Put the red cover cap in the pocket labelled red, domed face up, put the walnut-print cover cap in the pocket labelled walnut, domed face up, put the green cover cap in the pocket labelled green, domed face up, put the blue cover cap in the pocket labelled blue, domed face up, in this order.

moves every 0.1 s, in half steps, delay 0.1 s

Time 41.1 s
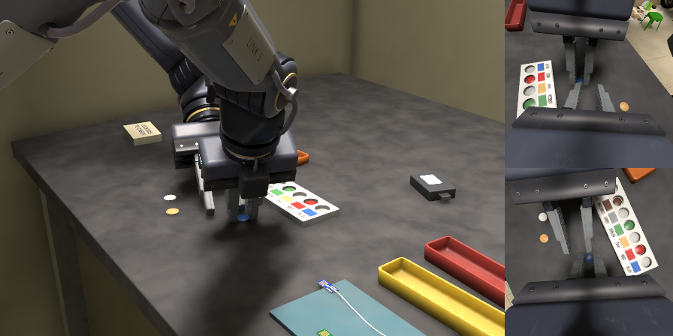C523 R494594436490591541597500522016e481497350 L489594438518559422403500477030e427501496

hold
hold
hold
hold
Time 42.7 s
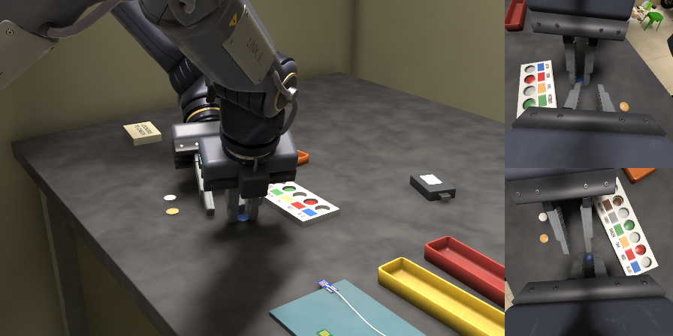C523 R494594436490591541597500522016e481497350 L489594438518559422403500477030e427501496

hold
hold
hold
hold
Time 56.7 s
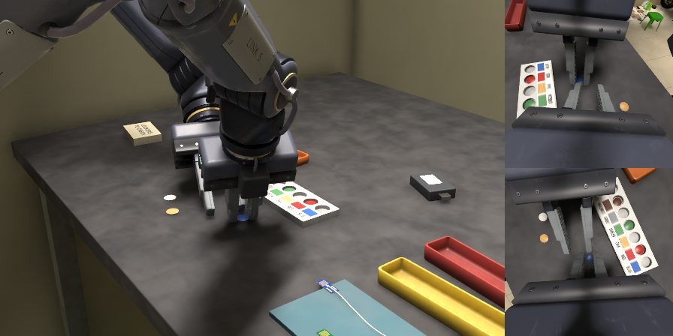C523 R494594436490591541597500522016e481497350 L489594438518559422403500477030e427501496

hold
hold
hold
hold
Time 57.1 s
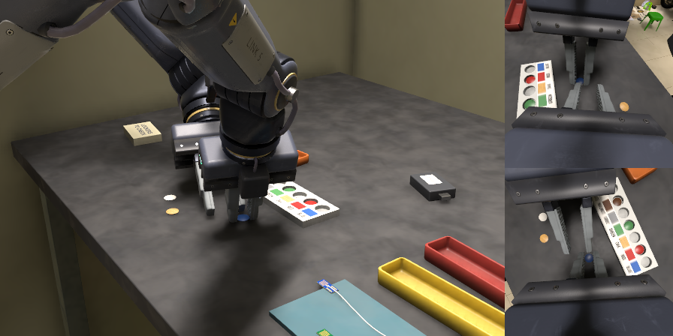C523 R494594436490591541597500522016e481497350 L489594438518559422403500477030e427501496

hold
hold
hold
hold
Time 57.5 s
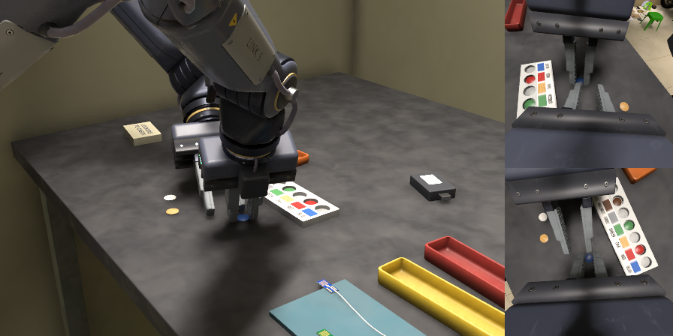C523 R494594436490590541597500522016e481497350 L489594438518559422403500477030e427501496

hold
hold
hold
hold
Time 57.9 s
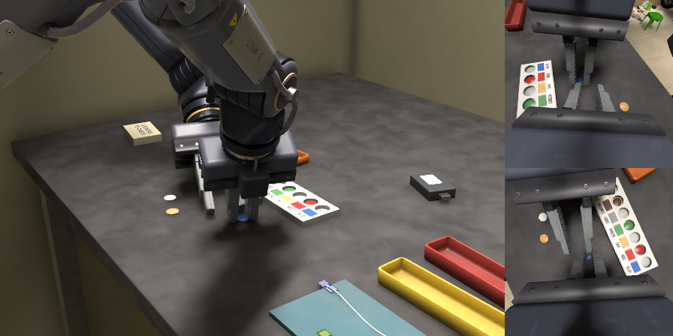C523 R494594436490590541597500522016e481497350 L489594438518559422403500477030e427501496

hold
hold
hold
hold
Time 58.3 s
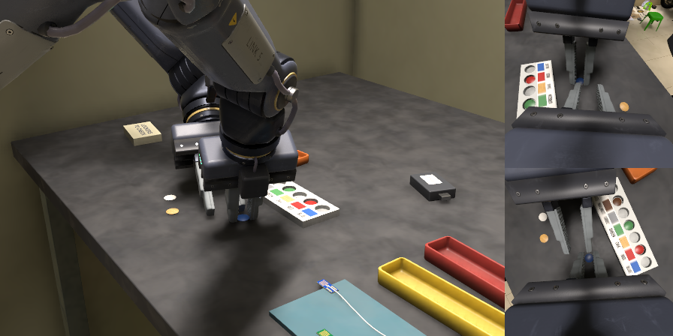C523 R494594436490591541597500522016e481497350 L489594438518559422403500477030e427501496

hold
hold
hold
hold
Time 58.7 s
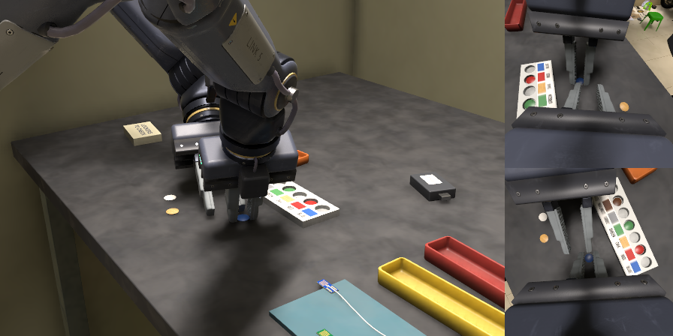C523 R494594436490590541597500522016e481497350 L489594438518559422403500477030e427501496

hold
hold
hold
hold
hold
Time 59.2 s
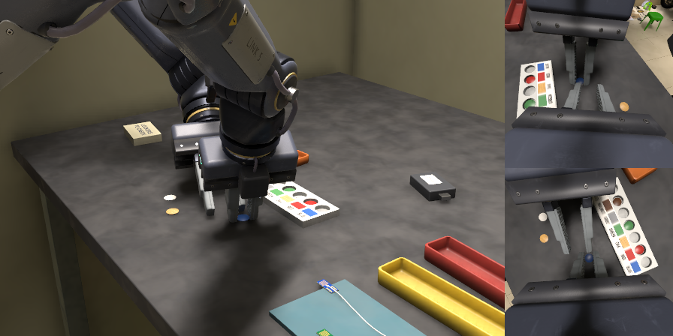C523 R494594436490591541597500522016e481497350 L489594438518559422403500477030e427501496

hold
hold
hold
hold
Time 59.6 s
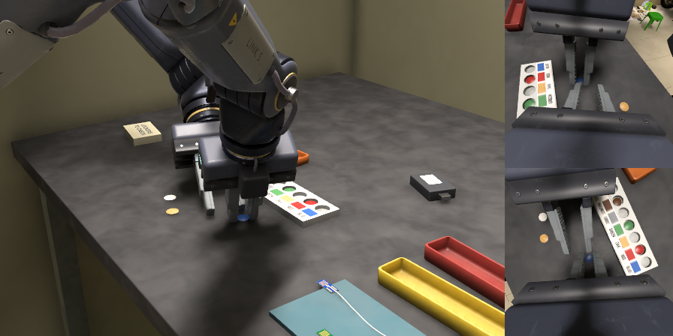C523 R494594436490591541597500522016e481497350 L489594438518559422403500477030e427501496

hold
hold
hold
hold
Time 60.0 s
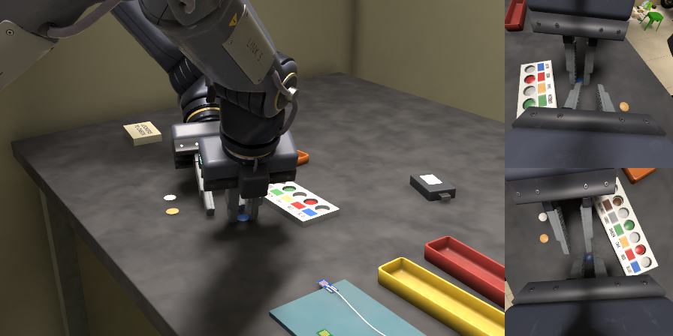C523 R494594436490591541597500522016e481497350 L489594438518559422403500477030e427501496

hold
hold
hold
hold
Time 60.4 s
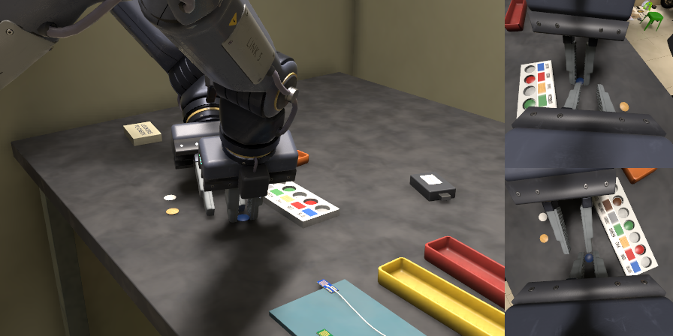C523 R494594436490591541597500522016e481497350 L489594438518559422403500477030e427501496

hold
hold
hold
hold
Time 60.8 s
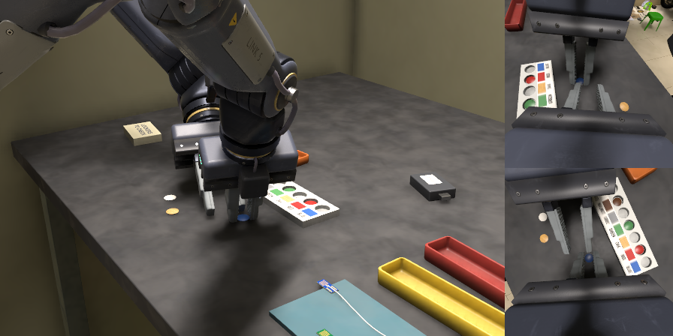C523 R494594436490591541597500522016e481497350 L489594438518559422403500477030e427501496

hold
hold
hold
hold
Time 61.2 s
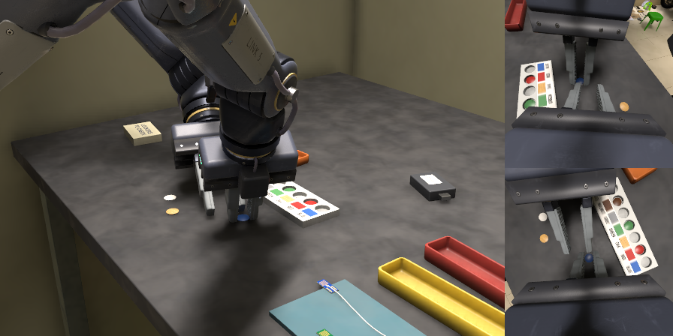C523 R494594436490590541597500522016e481497350 L489594438518559422403500477030e427501496

hold
hold
hold
hold
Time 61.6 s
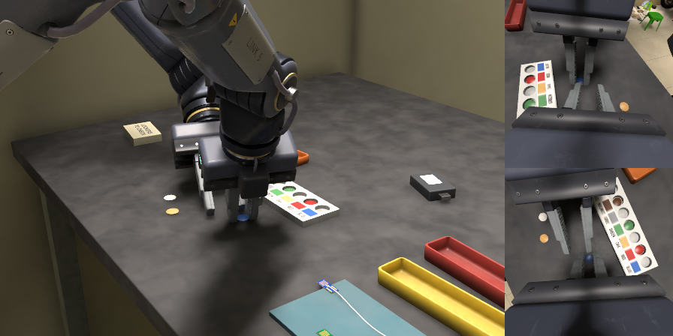C523 R494594436490590541597500522016e481497350 L489594438518559422403500477030e427501496

hold
hold
hold
hold
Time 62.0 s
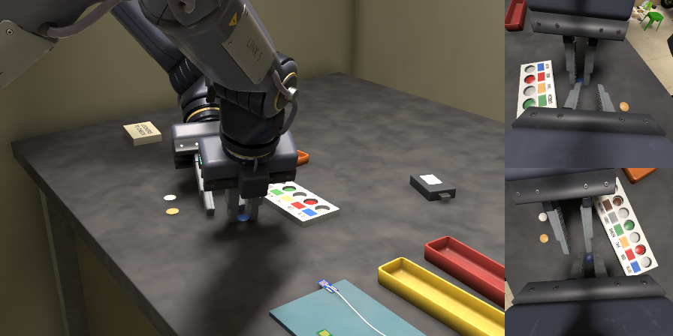C523 R494594436490591541597500522016e481497350 L489594438518559422403500477030e427501496

hold
hold
hold
hold
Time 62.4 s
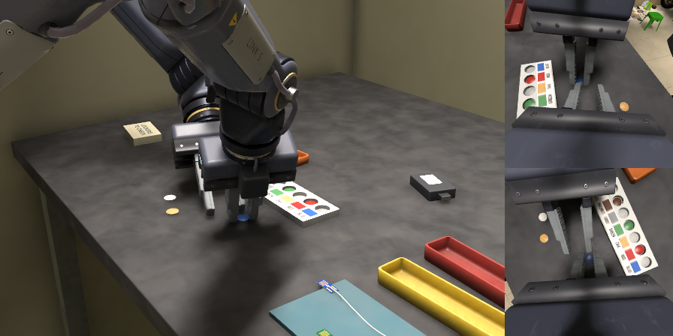C523 R494594436490591541597500522016e481497350 L489594438518559422403500477030e427501496

hold
hold
hold
hold
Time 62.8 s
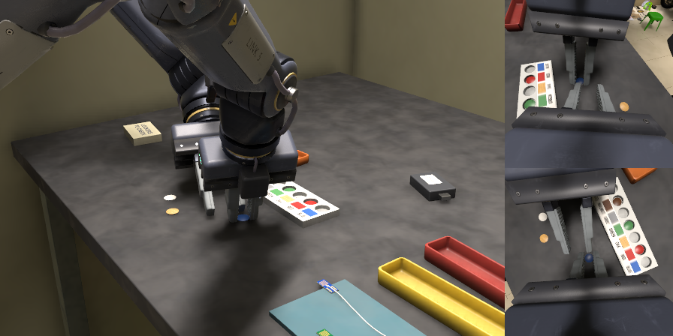C523 R494594436490591541597500522016e481497350 L489594438518559422403500477030e427501496

hold
hold
hold
hold
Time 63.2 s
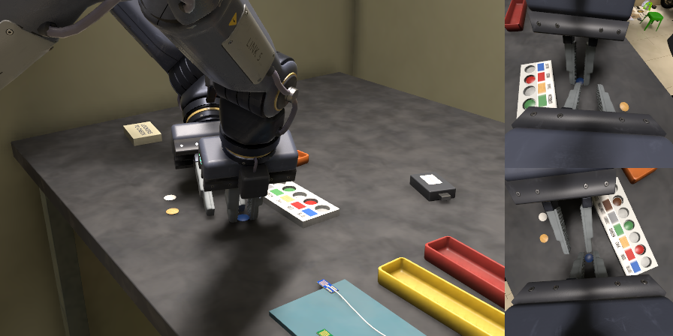C523 R494594436490590541597500522016e481497350 L489594438518559422403500477030e427501496

hold
hold
hold
hold
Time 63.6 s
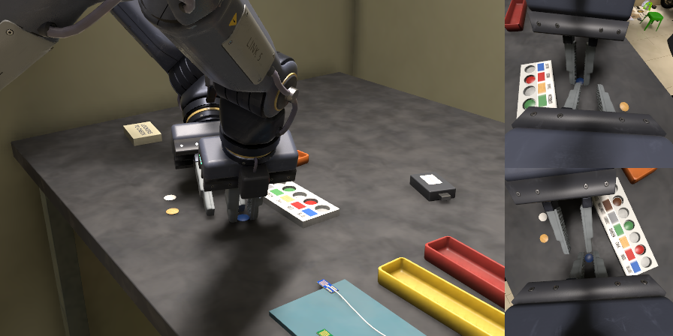C523 R494594436490590541597500522016e481497350 L489594438518559422403500477030e427501496

hold
hold
hold
hold
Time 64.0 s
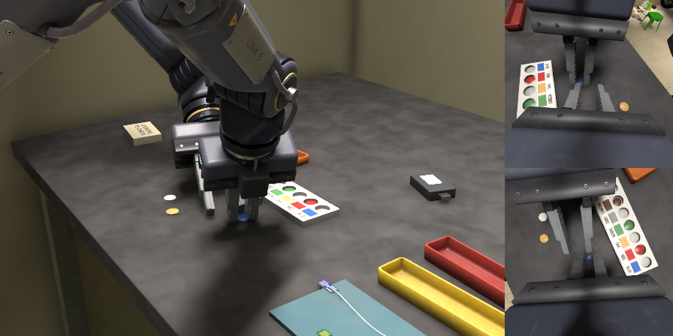C523 R494594436490590541597500522016e481497350 L489594438518559422403500477030e427501496

hold
hold
hold
hold
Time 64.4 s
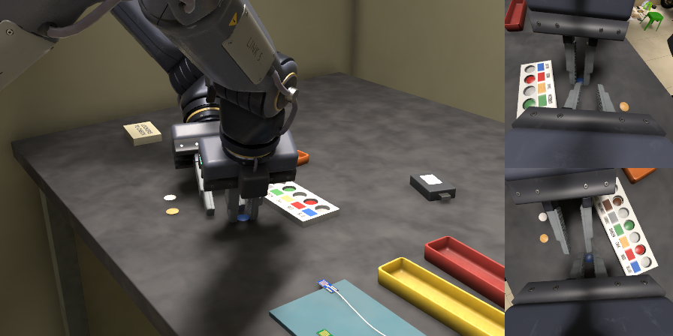C523 R494594436490591541597500522016e481497350 L489594438518559422403500477030e427501496

hold
R498502499 L497508503
R498500499500500500510 L497498503
R498498499500500500506 L495486513
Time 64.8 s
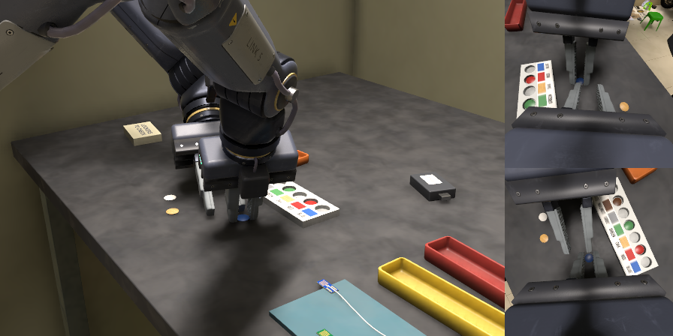C523 R494594436490591541597500523016e481497350 L489594438518560422403500477030e427500496

L494474526502500501484
L500476526496500499500
R498500499498500499500 L510486523488500497500
R498500499489500496500 L514492519484500496500
